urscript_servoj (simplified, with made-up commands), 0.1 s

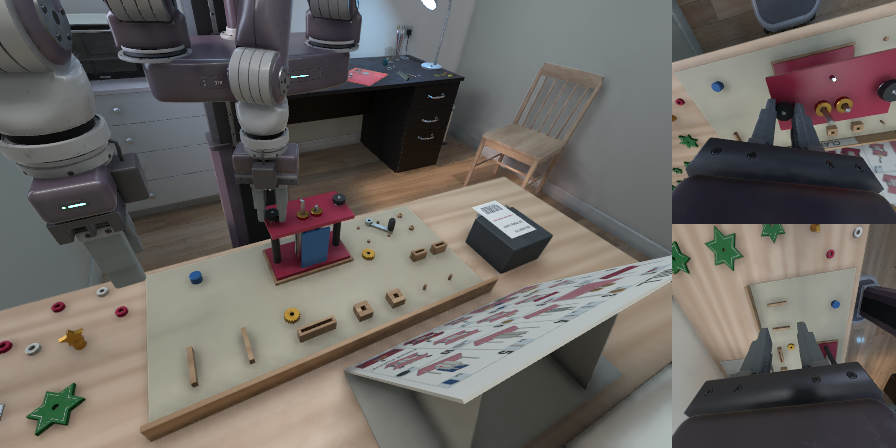R joints 10 33 28 75 0 45 -101, 511 -274 235, 0 0 -100, -100 -2 0, 37. L joints -39 37 33 81 1 29 14, 389 -78 151, 0 -1 -100, 41 91 -1, 25. Torso joints 874. Base. Camera 815 -183 497, -67 37 -65, 44 90 5
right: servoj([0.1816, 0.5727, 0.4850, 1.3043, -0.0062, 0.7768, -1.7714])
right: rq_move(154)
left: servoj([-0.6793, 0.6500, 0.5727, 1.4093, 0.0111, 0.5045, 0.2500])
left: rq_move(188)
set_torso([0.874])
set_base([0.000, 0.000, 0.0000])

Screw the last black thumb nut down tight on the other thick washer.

right: servoj([0.1806, 0.5721, 0.4852, 1.3049, -0.0067, 0.7764, -1.7701])
left: servoj([-0.6781, 0.6476, 0.5752, 1.4102, 0.0111, 0.5077, -0.2397])
left: rq_move(255)
set_base([0.000, 0.000, 0.0001])
